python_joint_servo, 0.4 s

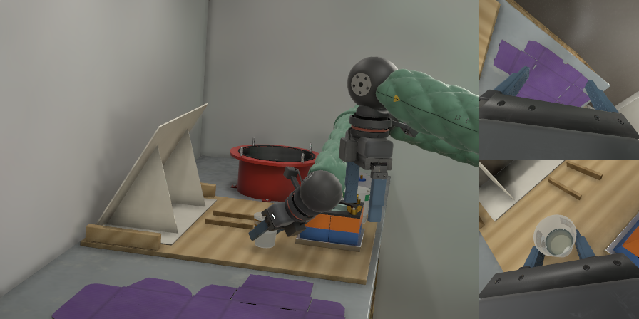R joints 108 33 -112 99 -120 103 121, 883 -241 44, 39 -66 -64, -86 -50 0, 51. L joints 112 39 -91 89 106 -102 52, 824 198 233, 0 0 -100, 0 100 0, 110. Torso joints 458. Base. Camera 1301 1446 576, -20 -96 -21, -98 19 7
right.servo_j([1.880, 0.583, -1.956, 1.723, -2.096, 1.793, 2.118])
right.gripper.move(0.051)
left.servo_j([1.948, 0.684, -1.589, 1.555, 1.856, -1.788, 0.900])
left.gripper.move(0.110)
torso.move(0.458)
base.move(0.000, 0.000, 0.000)

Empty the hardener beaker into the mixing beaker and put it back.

right.servo_j([1.986, 0.583, -1.961, 1.716, -2.007, 1.811, 2.070])
right.gripper.move(0.048)
left.servo_j([1.949, 0.685, -1.589, 1.556, 1.857, -1.789, 0.900])
